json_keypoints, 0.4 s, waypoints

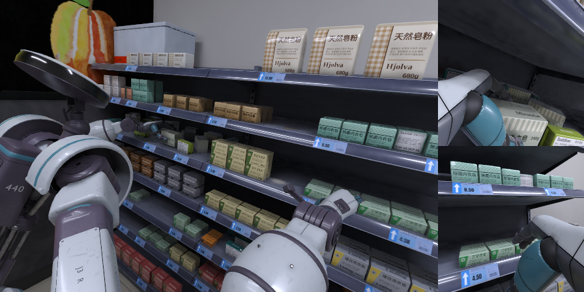R 530 -727 1165, 73 26 -63, 63 -60 49, 119, tips 21 -14 152, 30 130 154, 6 130 154. L 738 204 1181, 20 -87 -46, -93 -2 -36, 58, tips 20 -20 153, 30 -102 155, 5 -96 154. Base. Camera -184 -778 1501, 80 54 -26, 57 -81 10
{"right": {"points": [442.1, -758.3, 1240.1, 486.1, -685.3, 1130.7, 574.0, -769.0, 1198.5], "thumb": [21.3, -13.6, 151.9], "index": [29.9, 129.6, 153.6], "middle": [5.8, 130.3, 154.5]}, "left": {"points": [713.6, 308.2, 1235.4, 701.1, 203.2, 1166.4, 774.0, 205.1, 1194.6], "thumb": [20.2, -20.5, 153.1], "index": [29.9, -102.4, 154.7], "middle": [5.4, -95.6, 154.4]}, "base": [0.0, 0.0, 0.000]}

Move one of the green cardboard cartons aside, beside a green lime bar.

{"right": {"points": [441.9, -758.5, 1240.1, 485.9, -685.5, 1130.7, 573.8, -769.1, 1198.5], "thumb": [21.2, -13.5, 151.9], "index": [30.0, 129.5, 153.6], "middle": [5.7, 130.2, 154.5]}, "left": {"points": [738.7, 298.8, 1248.7, 739.8, 193.5, 1183.1, 797.4, 197.0, 1209.0], "thumb": [23.9, -46.5, 148.0], "index": [29.8, -88.8, 153.8], "middle": [5.7, -86.1, 152.5]}}
